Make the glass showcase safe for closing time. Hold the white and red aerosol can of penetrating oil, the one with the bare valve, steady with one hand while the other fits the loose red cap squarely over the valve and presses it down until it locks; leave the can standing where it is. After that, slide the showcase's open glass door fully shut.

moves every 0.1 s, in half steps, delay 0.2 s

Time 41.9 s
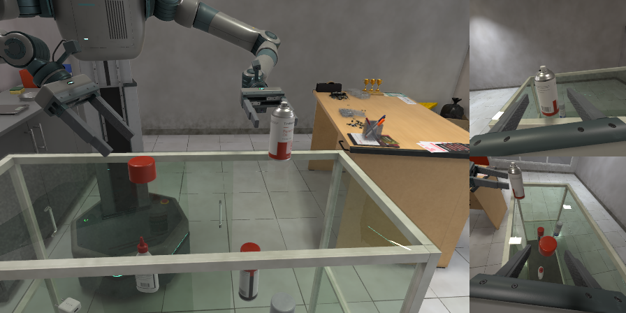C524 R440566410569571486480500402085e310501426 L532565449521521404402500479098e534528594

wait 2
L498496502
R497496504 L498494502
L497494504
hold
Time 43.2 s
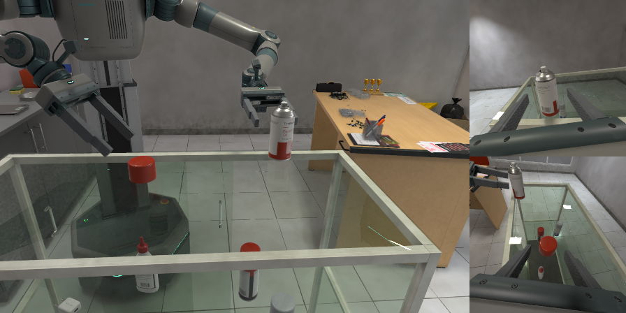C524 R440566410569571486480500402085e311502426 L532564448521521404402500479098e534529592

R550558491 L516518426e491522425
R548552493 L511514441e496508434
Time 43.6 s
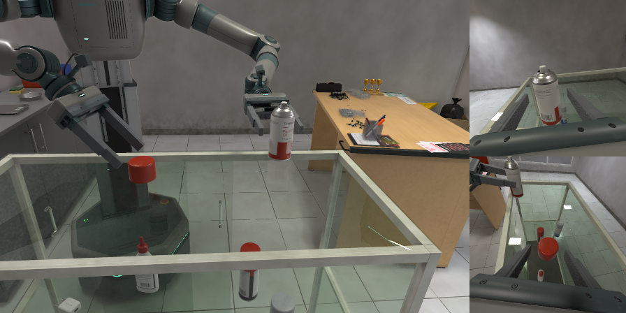C524 R448575408569571487480501402085e319507426 L535568437521521404402500479098e532533582

R518518499
hold
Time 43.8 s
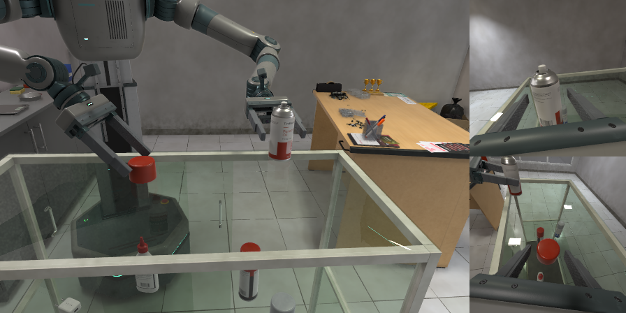C524 R450578408570571487480501402085e321508426 L535568434521521404402500479098e533532581

hold
hold
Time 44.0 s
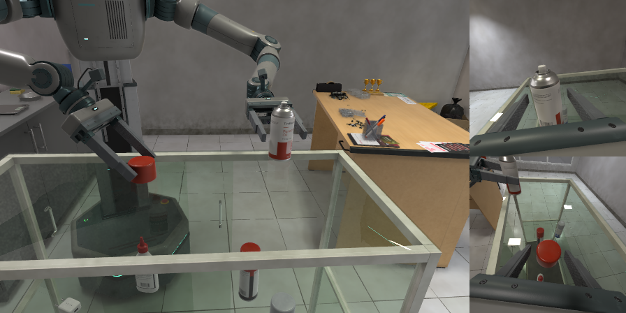C524 R452580407570570486480501402085e324510426 L536568433521521404402500479098e533532580

hold
R498498502500500500460 L498498500498500500460
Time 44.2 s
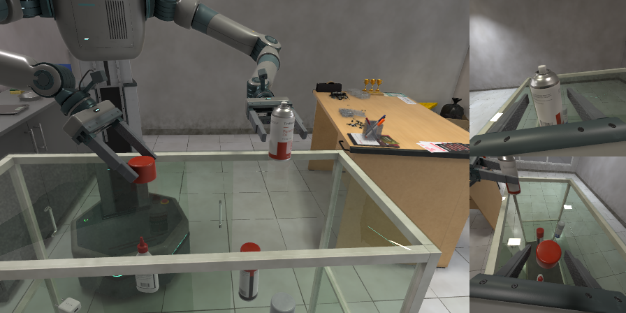C524 R453580407570570486480501402085e324510426 L536568433521521404402500479098e533531580

R498498502500500500460 L498498500498500500460
R498498502500500500460 L498498502500500500460
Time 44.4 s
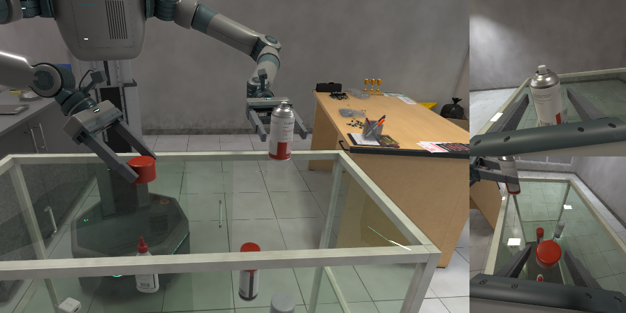C524 R453580407570570486480501402085e324510426 L536568433521521404402500479084e533532580

R498498502500500500480 L498496502500498500480
hold
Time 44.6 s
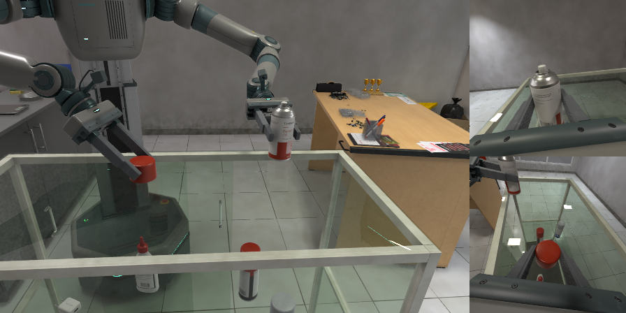C524 R453580407570571486480501402060e324510426 L536568433521521404402500479061e533532580

hold
R498488502
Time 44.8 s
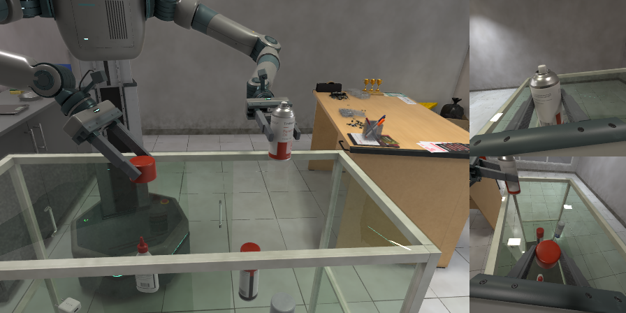C524 R453580407570571486480501402060e324510426 L536568433521521405402500478061e533532579

R498472502
R509448506
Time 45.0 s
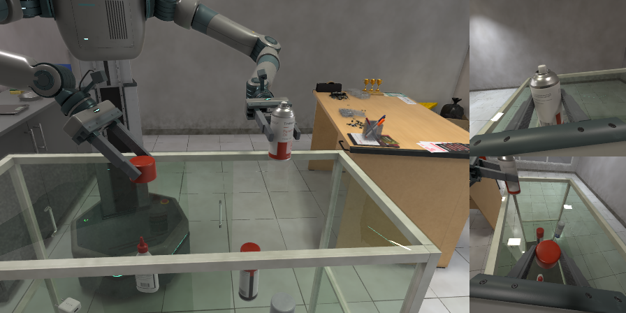C524 R453580407570571486480501402060e324510426 L536568433522521405402500478061e533532579

R528424513
R556412527
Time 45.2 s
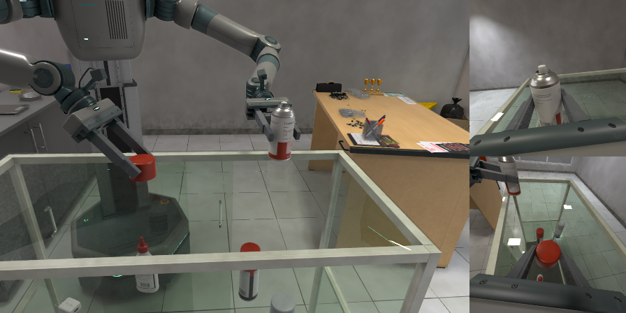C524 R453577407570571486480501402060e324508426 L536568433522521405402500478061e533532579

R585414536
R606422544
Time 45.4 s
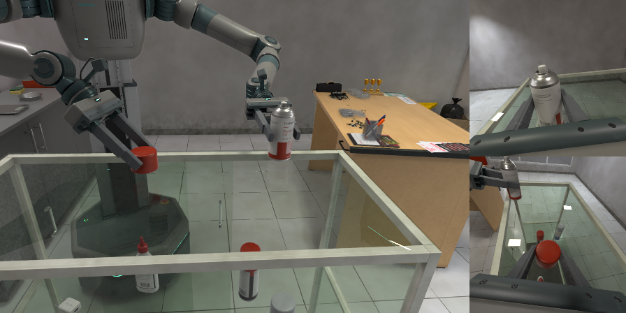C524 R456571409570570486480501402060e326505425 L535568433522521405402500478061e533532579

R619428548e615462507
R623430551
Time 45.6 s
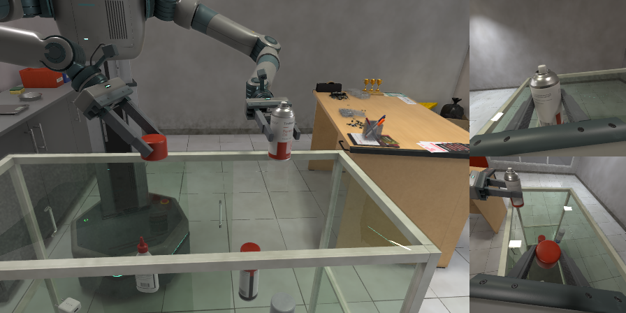C524 R462566411569571487480501402060e329503425 L536568433522521405402500478061e533532579

R623430551
R620432553
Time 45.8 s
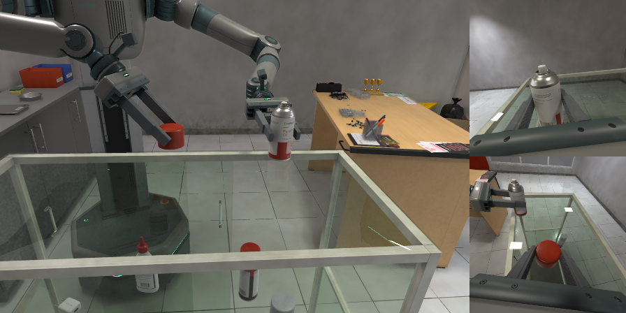C524 R472561414569571487480501402060e338501425 L536568433522521405402500478061e533532579

R621430551
R620432553
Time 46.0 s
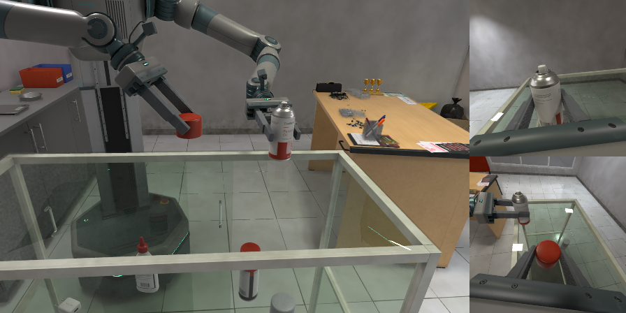C524 R484554419569571487480501402060e352496427 L536568433522521405402500478061e533532579

R623430551
R621436551
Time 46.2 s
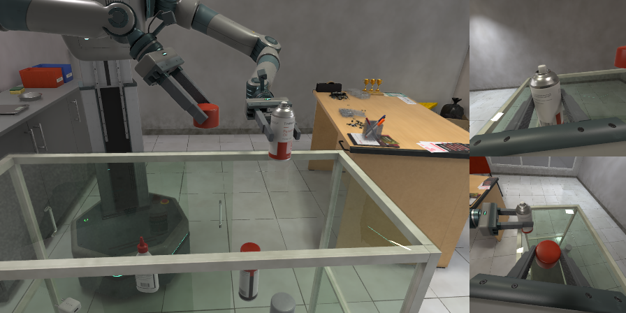C524 R493549423569571487480501402060e361493430 L536568433522521405402500478061e533532579

R619444550
R615458550
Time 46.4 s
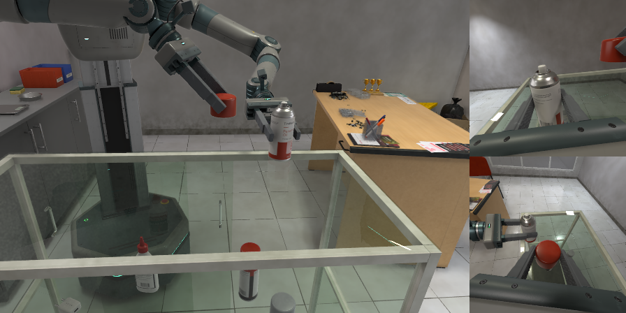C524 R503544427569571487480501402060e371490433 L536568433522521405402500478061e533532579

R611472549
R605484546
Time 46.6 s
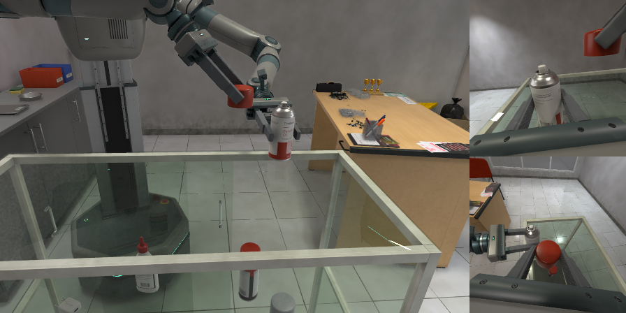C524 R513541430569571487480501402060e380489438 L536568433522521405402500478061e533532579

R600494543
R588502539
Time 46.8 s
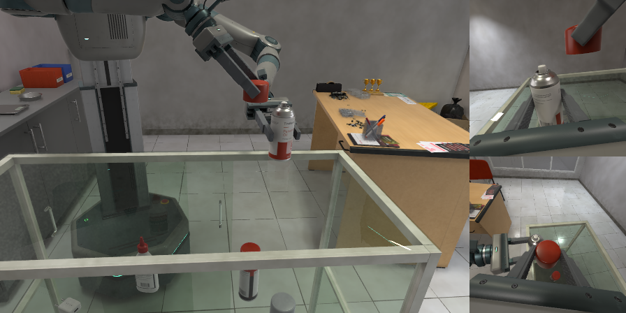C524 R519539433569571487480501402060e385488441 L536568433522521405402500478061e533532579

R571504531
R549502523
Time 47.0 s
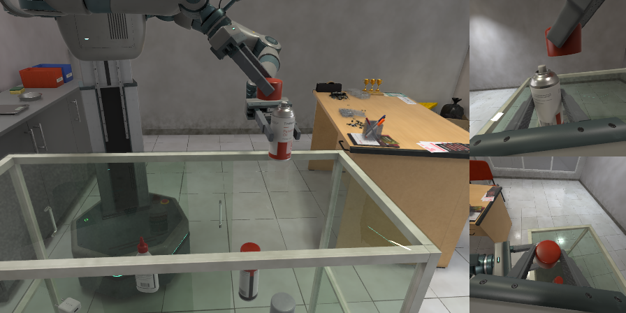C524 R528539436569571487480501402060e393489447 L536568433522521405402500478061e533532579

R526500513
hold
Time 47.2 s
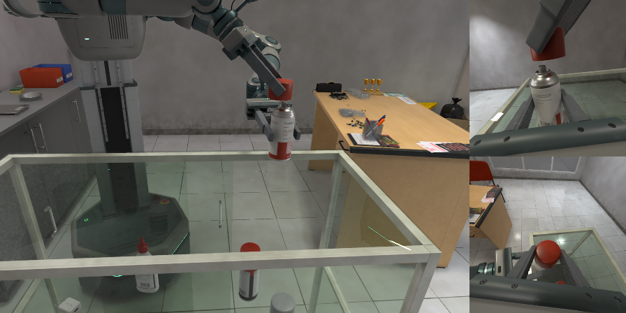C524 R535540439569571487480501402060e402490455 L536568433522521405402500478061e533532579

hold
hold
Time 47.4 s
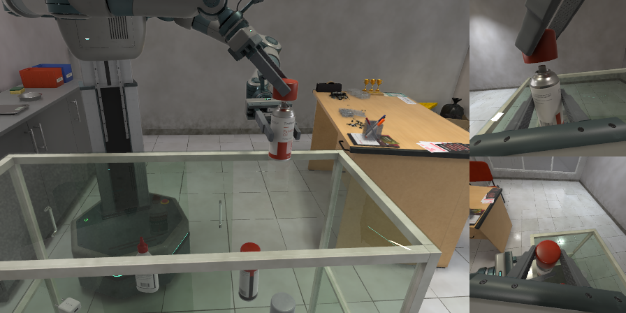C524 R536540440569571486480501402060e404490456 L536568433522521405402500478061e533532579

hold
hold
hold
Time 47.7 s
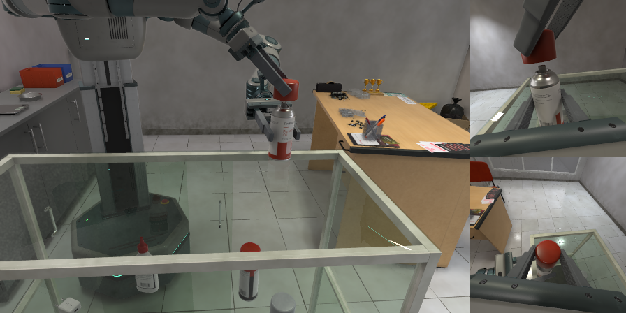C524 R536540440569571486480501402060e404490456 L536568433522521405402500478061e533532579

R493496503
hold
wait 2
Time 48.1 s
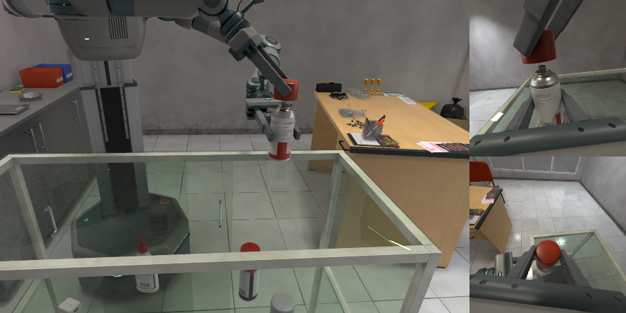C524 R536540440569571486480501402060e404490456 L536568433522521405402500478061e533532579

hold
R494508501
R491520502
R491538502
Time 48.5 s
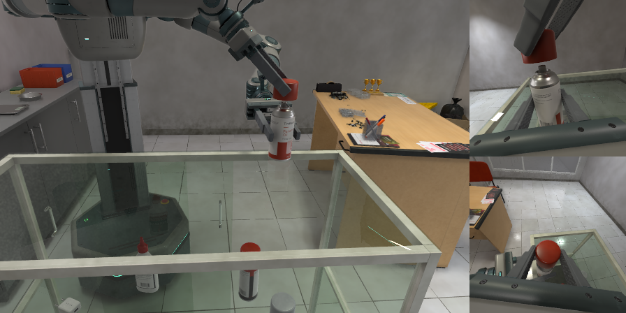C524 R536540440569571486480501402060e403490456 L536568433522521405402500478061e533532579

R493546503
R496544501
